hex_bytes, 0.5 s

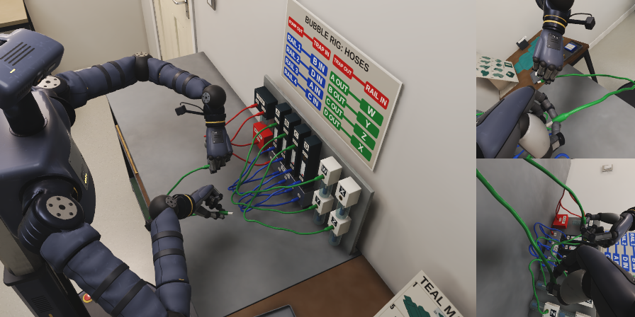R -49 968 742, 73 68 -2, 2 1 100, 0, tips 16 37 124, 16 57 125, 7 45 63, -11 43 56, -22 42 51. L -82 940 892, -11 99 -1, -23 -2 97, 0, tips 18 -36 106, 19 -56 108, 7 -45 63, -11 -43 56, -22 -42 51. Base. Camera 1157, 0 71 71, 100 0 0

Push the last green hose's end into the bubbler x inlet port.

3C87389AF65080466EFFF80080080080080080080080080080080080080080080046F6465E76F8894478FFF800800800800800800800800800800800800800800800800800800
